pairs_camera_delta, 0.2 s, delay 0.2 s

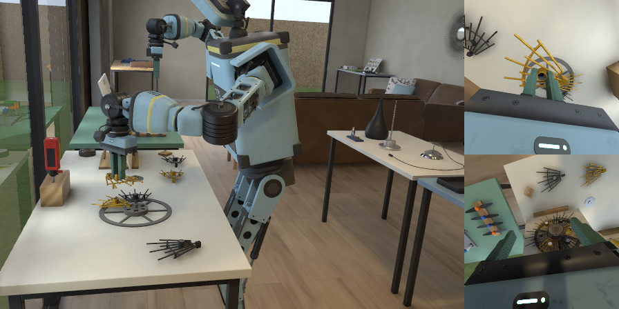R -345 -367 1979, -5 96 26, 21 27 -94, 110. L -337 59 1289, -5 96 26, -82 -19 53, 18. Base. Camera 598, 5 -96 -27

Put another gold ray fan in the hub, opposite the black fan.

R: position x=+0 y=-1 z=+0 rotation rx=+0.0 ry=+0.0 rz=+0.1 | L: position x=+31 y=+76 z=+78 rotation rx=-1.0 ry=+27.5 rz=+7.5 grip=-18
